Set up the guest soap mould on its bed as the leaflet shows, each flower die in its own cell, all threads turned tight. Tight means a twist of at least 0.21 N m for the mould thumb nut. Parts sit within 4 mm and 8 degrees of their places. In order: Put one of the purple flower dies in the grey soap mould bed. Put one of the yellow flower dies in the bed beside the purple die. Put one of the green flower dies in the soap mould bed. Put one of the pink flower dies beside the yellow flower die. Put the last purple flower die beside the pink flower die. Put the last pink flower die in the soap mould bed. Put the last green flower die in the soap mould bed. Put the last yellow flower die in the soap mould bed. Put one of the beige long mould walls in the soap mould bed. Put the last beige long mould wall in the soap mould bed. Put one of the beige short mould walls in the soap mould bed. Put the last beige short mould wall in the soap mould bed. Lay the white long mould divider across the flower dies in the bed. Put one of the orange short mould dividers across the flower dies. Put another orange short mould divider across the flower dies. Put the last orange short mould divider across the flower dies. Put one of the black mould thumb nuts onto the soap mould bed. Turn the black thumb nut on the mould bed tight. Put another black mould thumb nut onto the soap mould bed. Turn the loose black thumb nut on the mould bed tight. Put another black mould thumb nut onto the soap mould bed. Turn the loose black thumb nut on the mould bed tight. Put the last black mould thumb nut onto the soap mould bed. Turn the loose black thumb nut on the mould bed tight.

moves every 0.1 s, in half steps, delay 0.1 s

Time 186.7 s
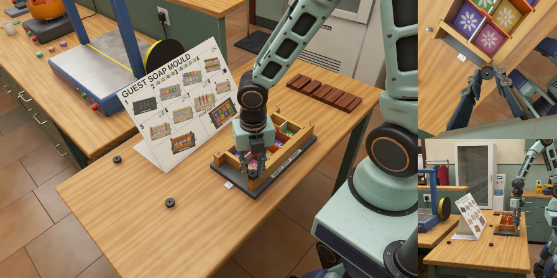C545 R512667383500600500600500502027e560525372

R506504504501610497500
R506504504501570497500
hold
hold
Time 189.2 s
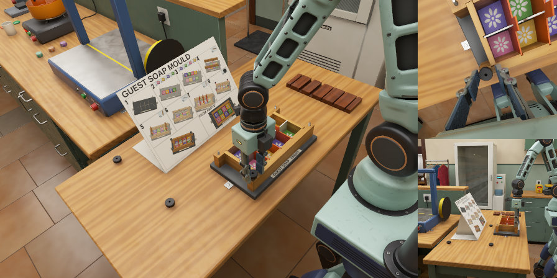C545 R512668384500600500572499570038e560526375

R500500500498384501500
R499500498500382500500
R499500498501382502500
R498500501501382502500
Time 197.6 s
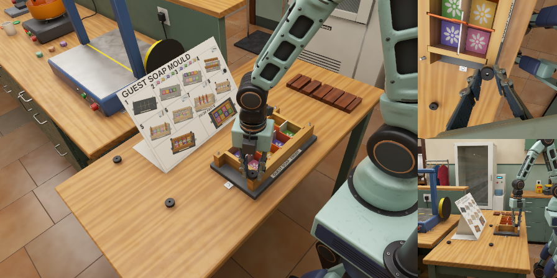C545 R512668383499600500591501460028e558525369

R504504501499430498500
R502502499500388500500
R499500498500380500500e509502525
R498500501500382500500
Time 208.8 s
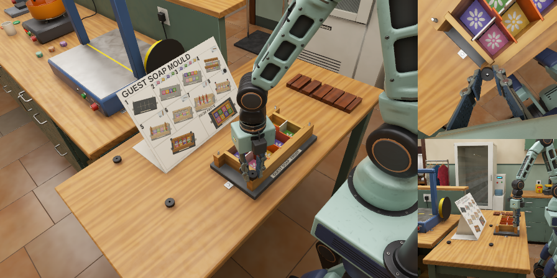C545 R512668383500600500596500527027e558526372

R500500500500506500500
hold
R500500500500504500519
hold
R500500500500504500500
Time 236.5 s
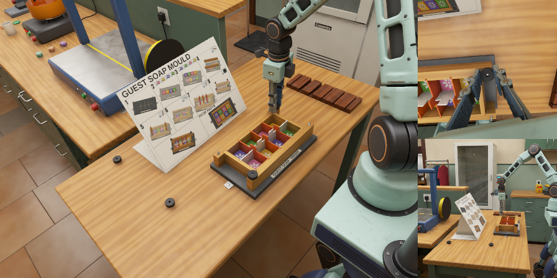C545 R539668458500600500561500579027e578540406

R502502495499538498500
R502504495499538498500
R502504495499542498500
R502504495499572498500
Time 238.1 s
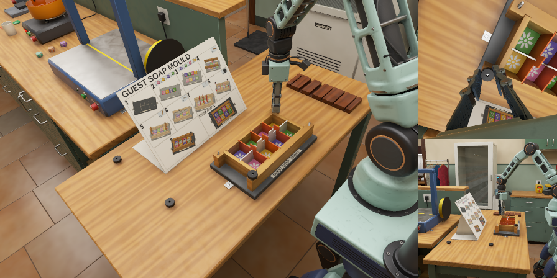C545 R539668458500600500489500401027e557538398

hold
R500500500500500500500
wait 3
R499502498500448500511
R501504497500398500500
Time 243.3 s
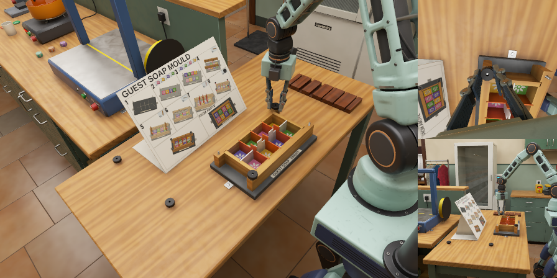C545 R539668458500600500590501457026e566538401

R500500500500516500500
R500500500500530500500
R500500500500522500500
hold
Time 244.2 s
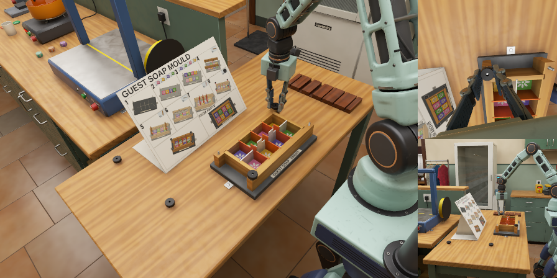C545 R539668458499600500582501443026e565538400

R500500500500522500500
hold
hold
R500500500500522500500
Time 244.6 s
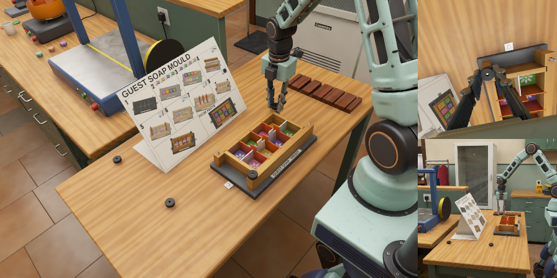C545 R539668458499600500573501432026e564538400

R500500500500540500500
R500500500500528500500
R500500500500510500500
hold
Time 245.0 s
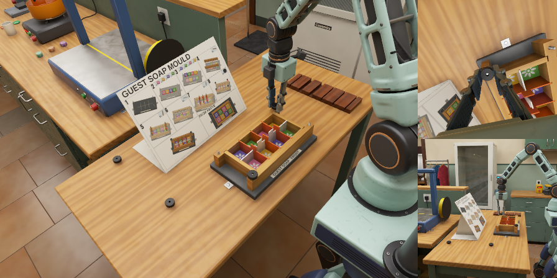C545 R538668458499600500559501419026e562537399

hold
R500500500500528500500
R500500500500550500500
R500500500500538500500
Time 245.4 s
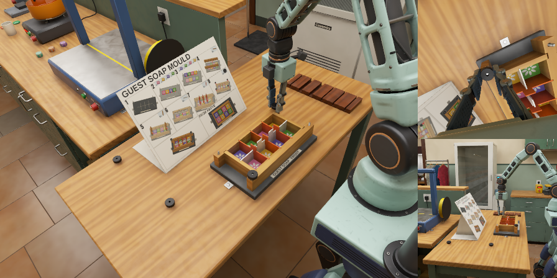C545 R538668458499600500556501417026e561537399

hold
hold
hold
R500500500500518500500
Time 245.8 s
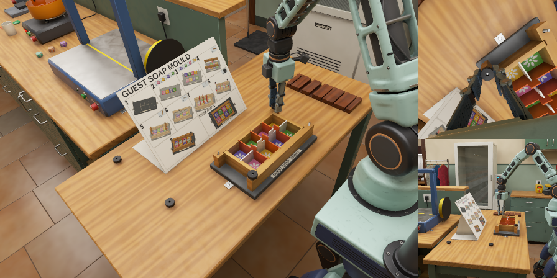C545 R538668458499600500536500407026e560538399

R500500500500534500500e497500499
R500500500500524500500
hold
hold
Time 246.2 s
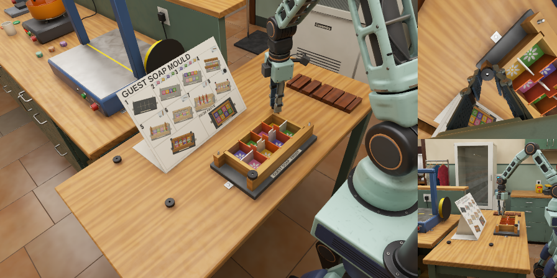C545 R538668458499600500523500403026e559538398

hold
hold
R502500499500516500500
R502500499500530500500
R500500500499522498500
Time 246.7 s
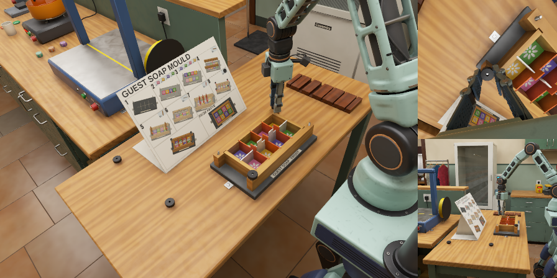C545 R538668458499600500517500401026e559538398

R500500500499510498500
hold
hold
hold
hold
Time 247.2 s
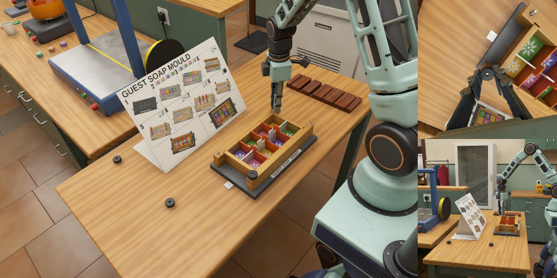C545 R538668458499600500508500400026e558538398

R502500499500502500520
hold
hold
hold
hold
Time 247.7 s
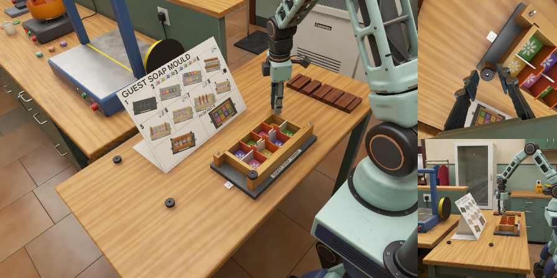C545 R539668457499600500507500400047e558538398

hold
R498490501
R498470501
R488454491
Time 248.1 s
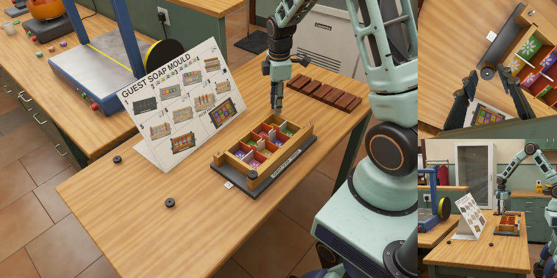C545 R538666458499600500507500400046e558537397

R470448476
R446462460
R421488443
R412508436500500500500
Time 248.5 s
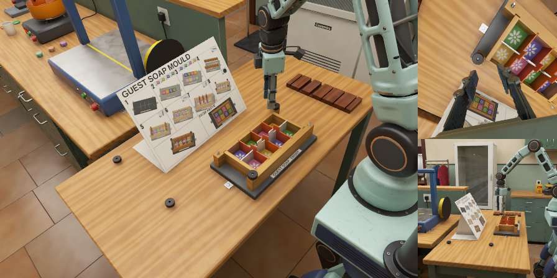C545 R530657451499600500507501400046e558533390

R419514439
R438512452
R456508467
R474506481
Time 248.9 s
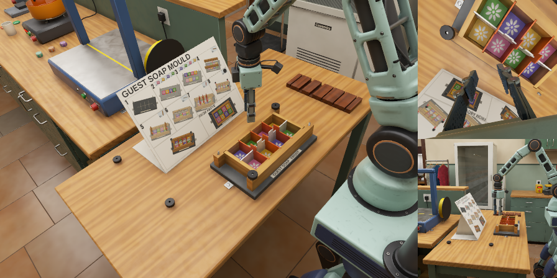C545 R513660440500600501507501400046e551533385

R491502493
hold
hold
R500500500
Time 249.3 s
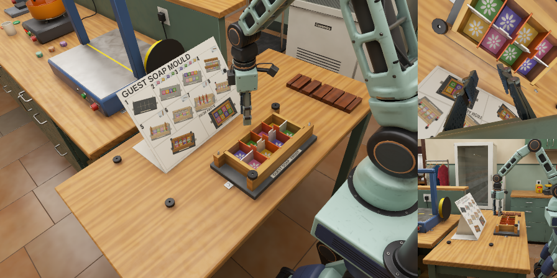C545 R511660438499600501507501400046e550533384

B502502500
B507508500
B514516500
B521523501
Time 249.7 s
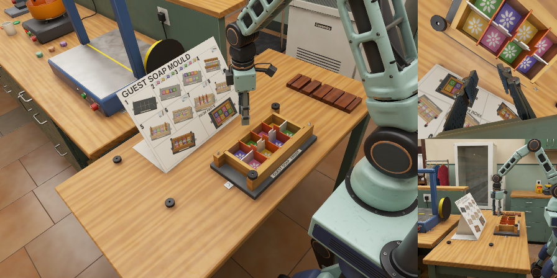C545 R508660438499600500507500400046e548533384

B525527501
B527530501
B527530501
B524527501
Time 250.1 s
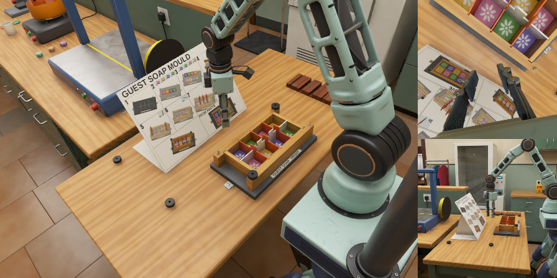C545 R494660437499600500507500400046e532533384

B519520500
B512513500
hold
hold
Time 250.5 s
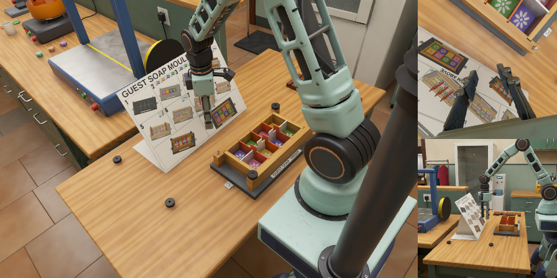C545 R480660437500600500507500400046e519533383

hold
hold
hold
hold
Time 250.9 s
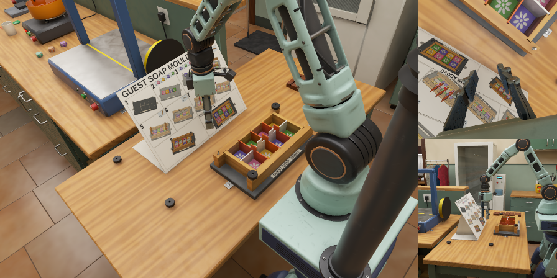C545 R481660437499600500507500400046e520533383

hold
R486500484500488500506
R470502462500476500500
R451502439500460500500
R437502425500448500500
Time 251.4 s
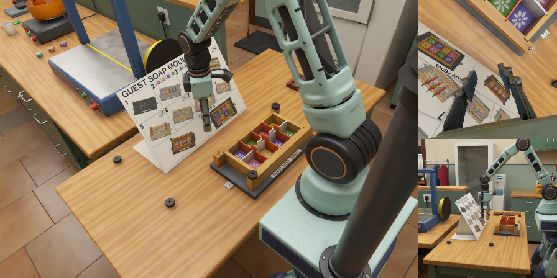C545 R478660434499600500513500401050e519533382

R423502413500440500500
R416504411500436500500
R407504412500434500500
R406504419500436500500
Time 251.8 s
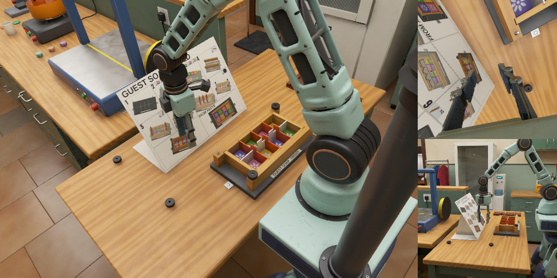C545 R461661415500600501557501418052e514533377

R398504428498436501500
R393504442498436501500
R385504462498434501500e439550519
R382506484500436500500e436562529
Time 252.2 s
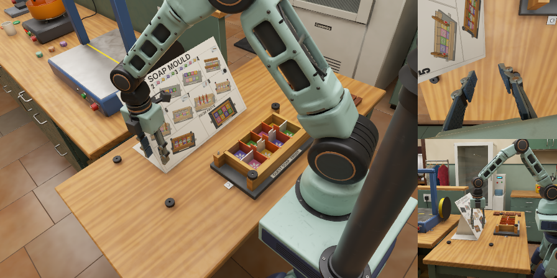C545 R438662400500600500589500455052e503539376

R383506518501436502500
R390504549499436503500
R403502579499436503500
R418508593499436503500
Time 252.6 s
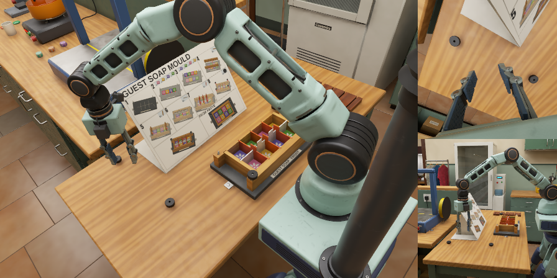C545 R413662403501600500600499504052e488555384

R441528585501440502500
R458550568501448502500
R476552540501466502500
R490544519501482502500
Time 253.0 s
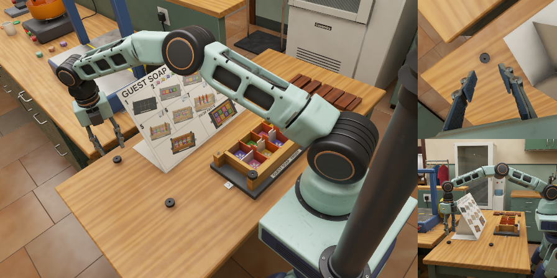C545 R400666419501600500590499543052e479578392

R498524505
hold
hold
hold
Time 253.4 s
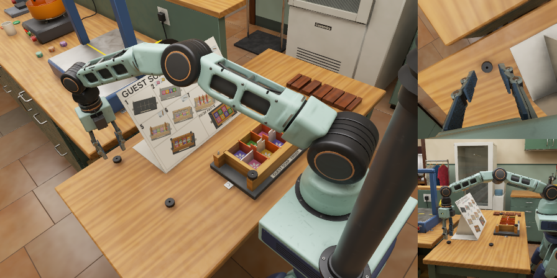C545 R398674423500600500584500554052e477584393

R498520501
R498540501
R498548501
R500540500
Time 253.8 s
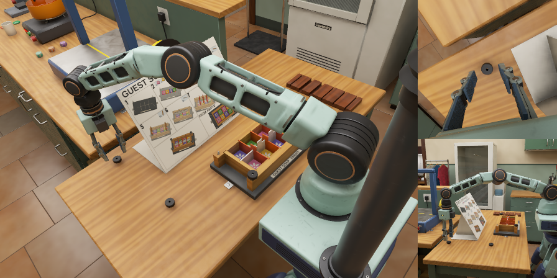C545 R397678423500600500584500554052e476586394

R499524498
R499510498501500502471
R500504500
R501504502
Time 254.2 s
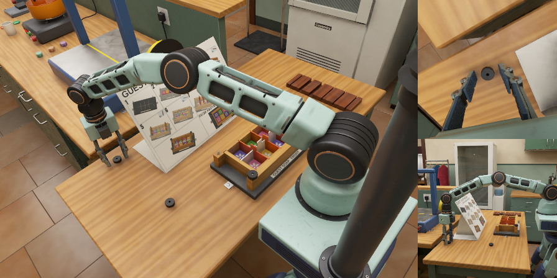C545 R397684423500600500584500554051e476588394

R500502500
hold
hold
hold
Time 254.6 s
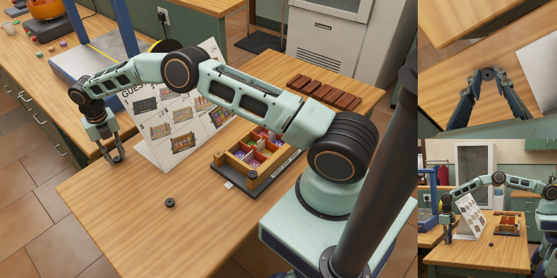C545 R397685423499600500584500554028e476588394

R505482496
R511464488500498500500
R530454470500484500500
R552456450499468498500
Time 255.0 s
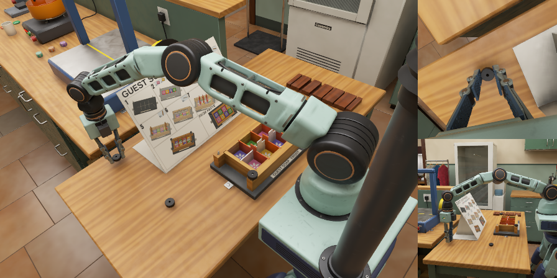C545 R399680421499600500583501556028e477584394

R573462436499454498500e556400502
R589470428499442498500
R599476431499438498500
R604474440499440496500
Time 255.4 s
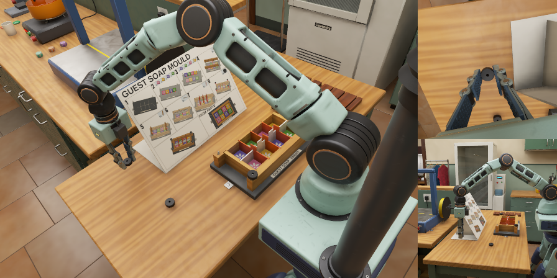C545 R416672406499600501556500583028e489562393

R610474452499440496500
R615474466497438497500
R616472480497438497500
R617472495499438496500
